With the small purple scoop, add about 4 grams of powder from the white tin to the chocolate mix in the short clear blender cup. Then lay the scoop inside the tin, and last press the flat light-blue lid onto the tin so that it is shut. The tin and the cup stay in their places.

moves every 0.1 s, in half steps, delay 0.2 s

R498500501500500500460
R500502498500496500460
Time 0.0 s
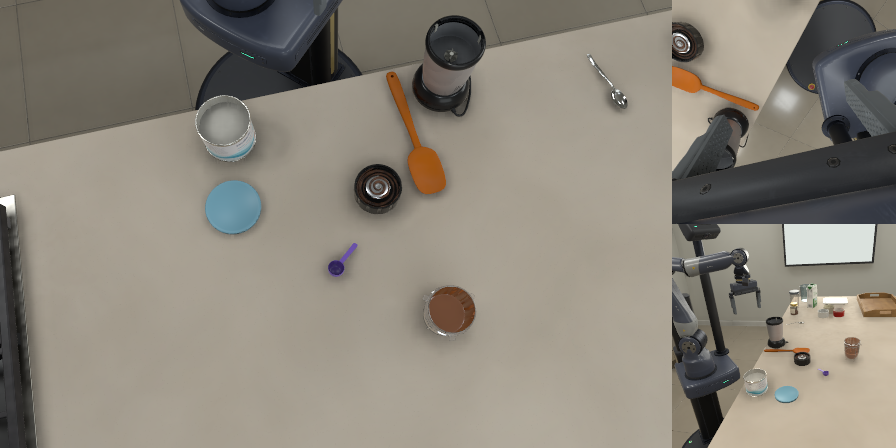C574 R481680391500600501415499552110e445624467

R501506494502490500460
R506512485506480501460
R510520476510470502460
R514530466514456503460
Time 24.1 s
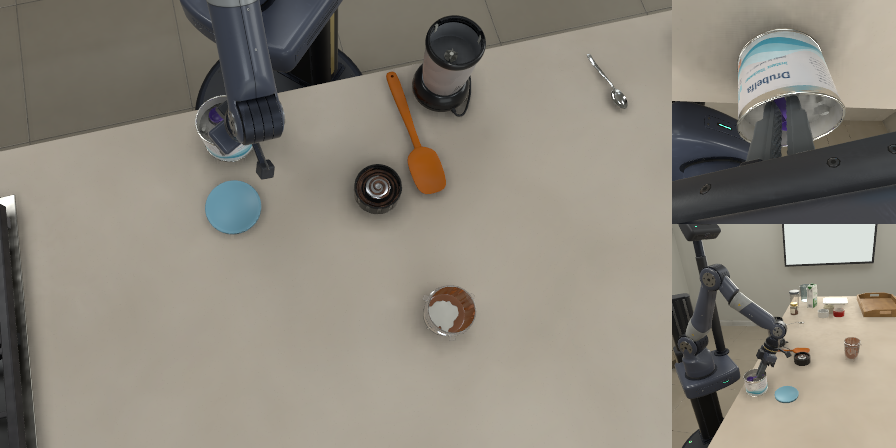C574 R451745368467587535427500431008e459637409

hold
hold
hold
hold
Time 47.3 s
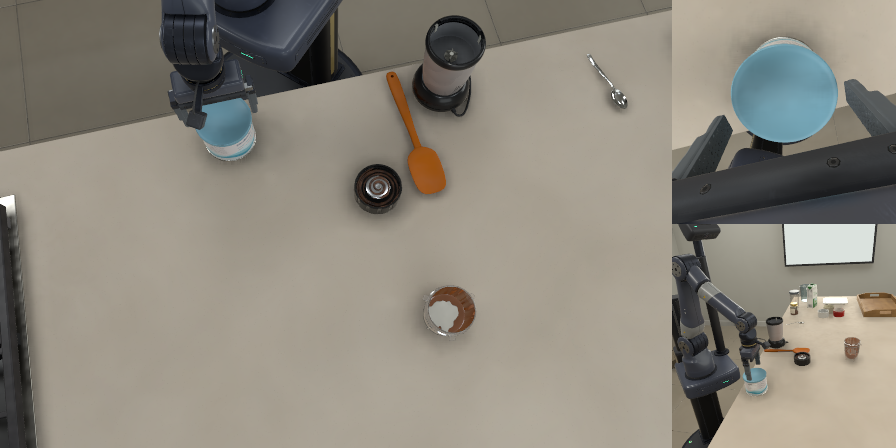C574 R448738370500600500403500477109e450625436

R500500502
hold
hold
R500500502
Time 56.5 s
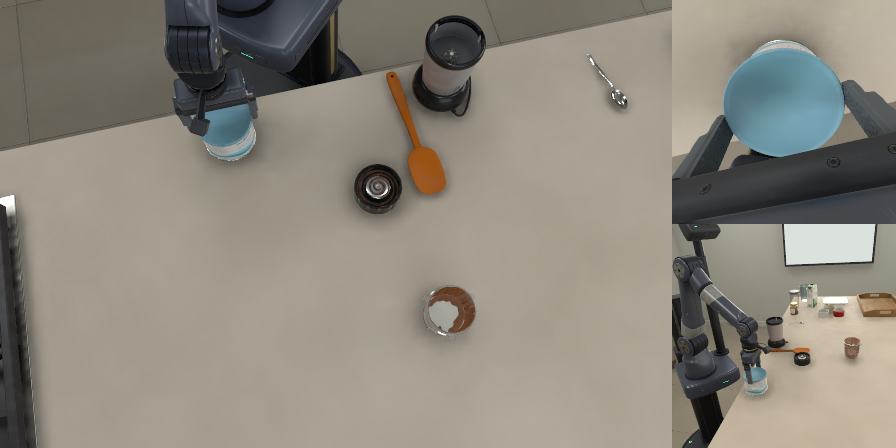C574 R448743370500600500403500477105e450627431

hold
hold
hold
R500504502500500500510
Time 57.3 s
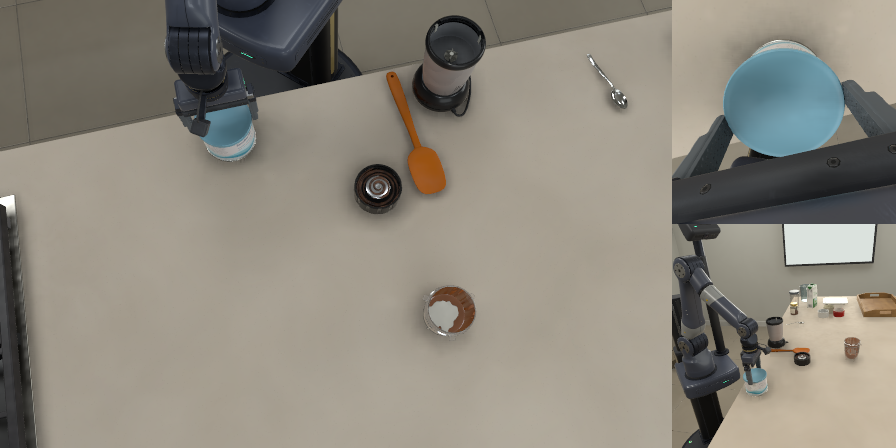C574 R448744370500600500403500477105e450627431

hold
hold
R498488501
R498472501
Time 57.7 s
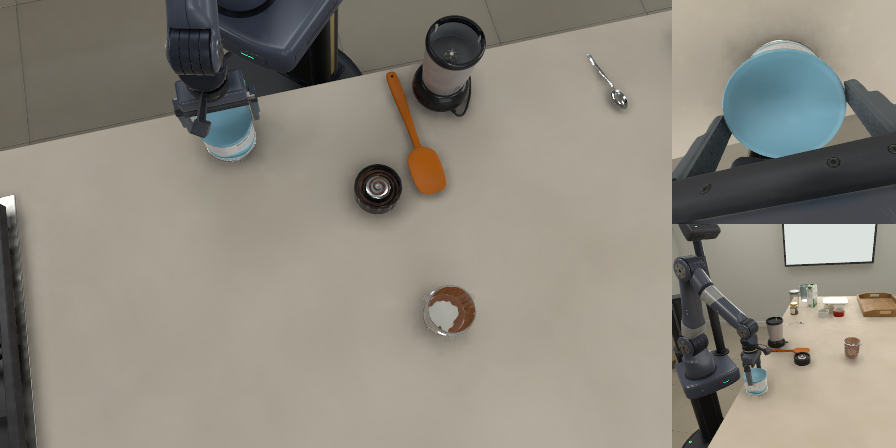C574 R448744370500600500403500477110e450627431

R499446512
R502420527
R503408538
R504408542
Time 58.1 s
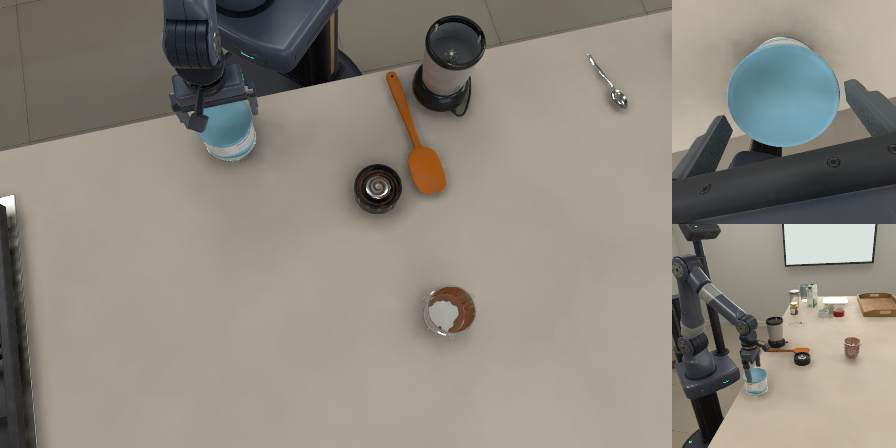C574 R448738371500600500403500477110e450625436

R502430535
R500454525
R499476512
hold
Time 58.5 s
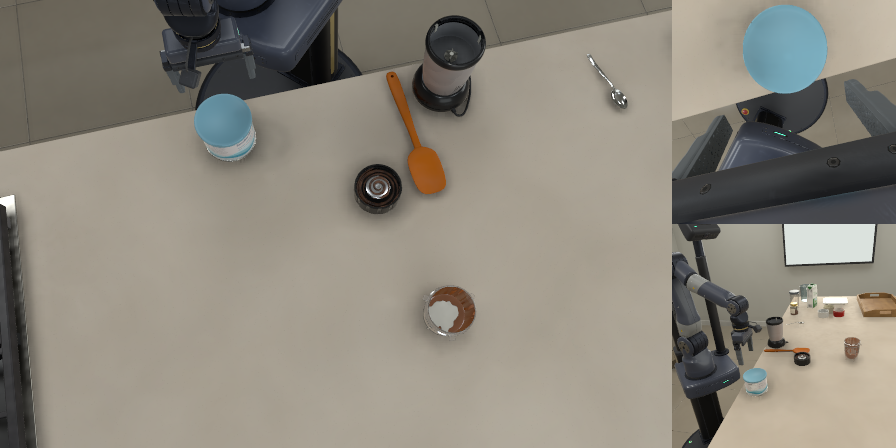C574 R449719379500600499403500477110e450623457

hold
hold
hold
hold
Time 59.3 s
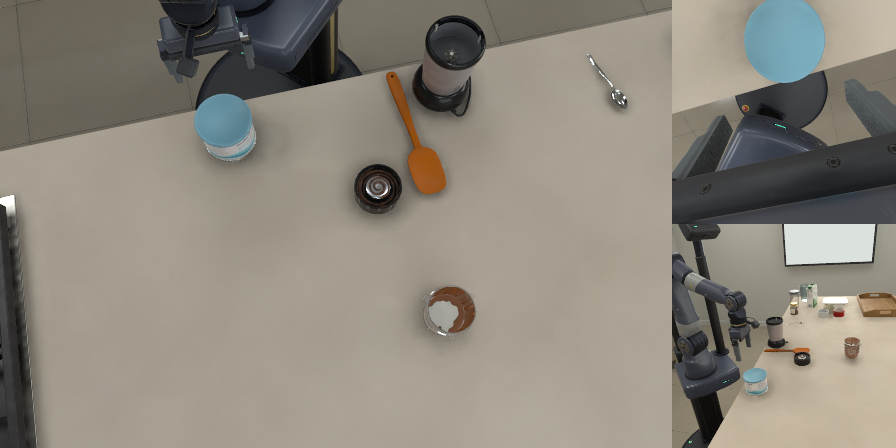C574 R449717380500600500403500477110e450623457

hold
hold
hold
hold
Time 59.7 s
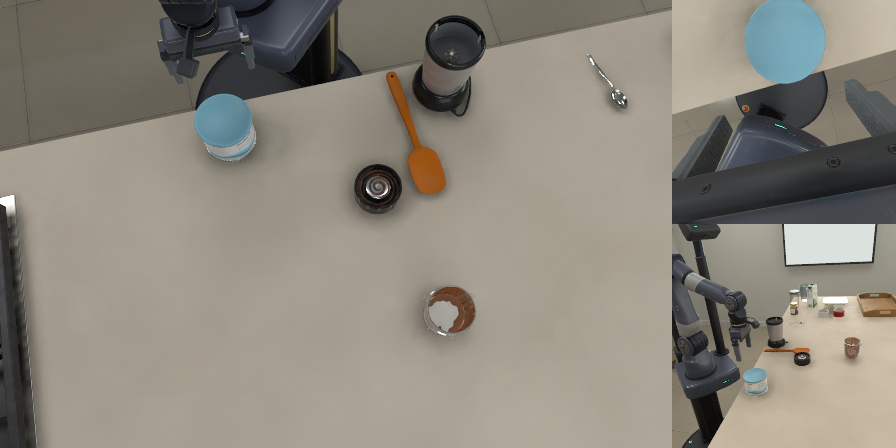C574 R449717380500600500403500477110e450623457

hold
hold
hold
hold
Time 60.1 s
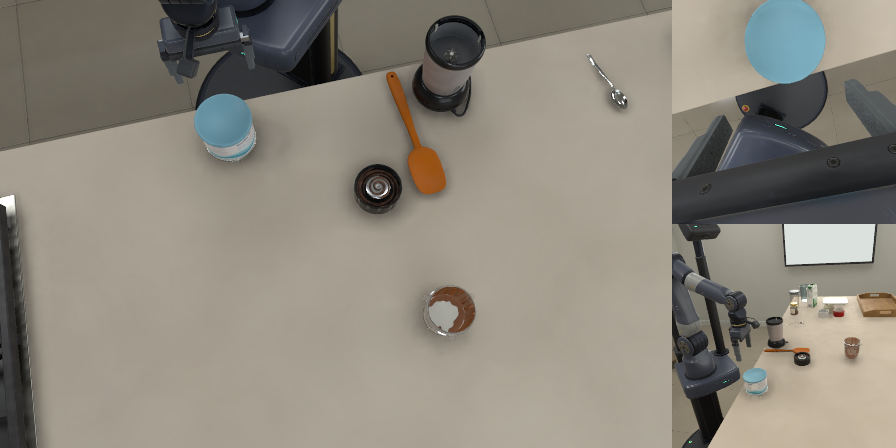C574 R449717380500600500403500477110e450623457

hold
hold
hold
hold
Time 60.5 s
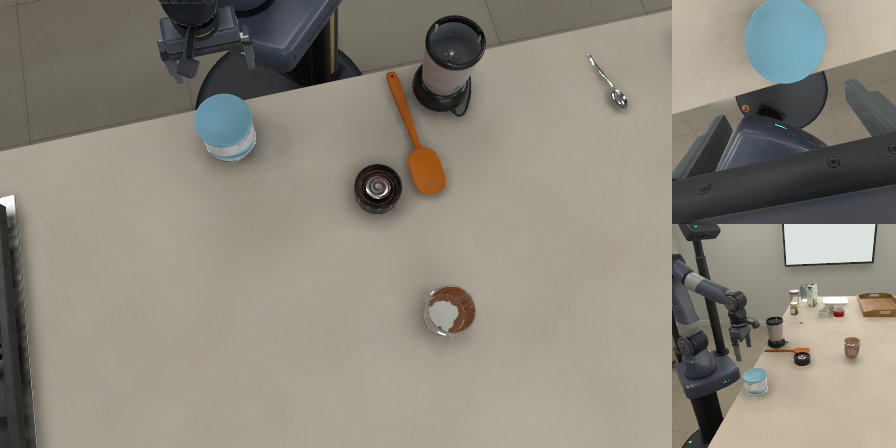C574 R449717380500600500403500477110e450623457

hold
hold
hold
hold
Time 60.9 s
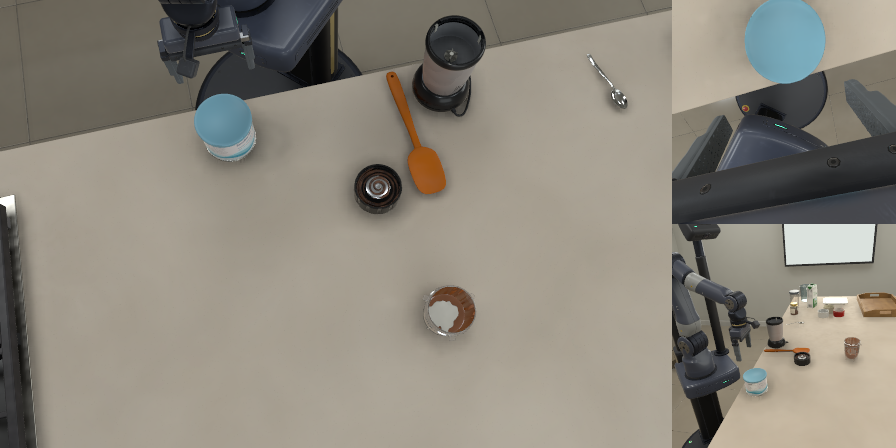C574 R449717380500600500403500477110e450623457

done
